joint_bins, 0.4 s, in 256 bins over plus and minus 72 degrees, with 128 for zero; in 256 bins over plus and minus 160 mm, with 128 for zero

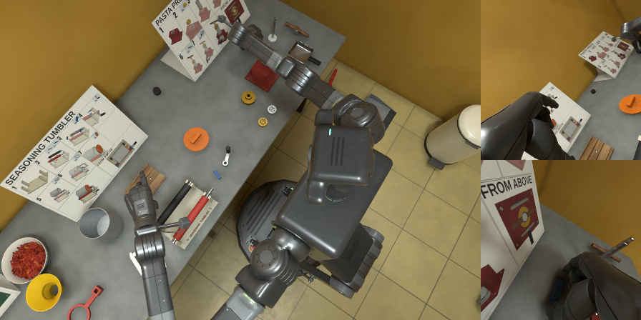R joints 53 25 -19 45 -6 -86 94, 594 -501 18, 12 -1 -99, -10 -100 0, 33, tips 15 13 125, 15 80 125, 6 43 74, -10 40 66, -22 39 59. L joints 59 86 -61 126 72 -24 14, 452 258 243, 38 -26 -89, -74 49 -46, 72, tips 15 12 123, 15 -105 124, 6 -44 75, -10 -40 66, -21 -39 60. Torso joints 281. Base. Camera 101 255 1225, 17 -23 -96, -82 -57 -1

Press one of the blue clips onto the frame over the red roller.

128 128 128 128 128 128 128 43 128 138 128 128 119 128 128 128 128 128 128 128 128 128 128 128 124 130 136 110 117 150 140 128 119 129 128 142 129 128 128 128 128 128 128 128 128 128 128 128 128 128
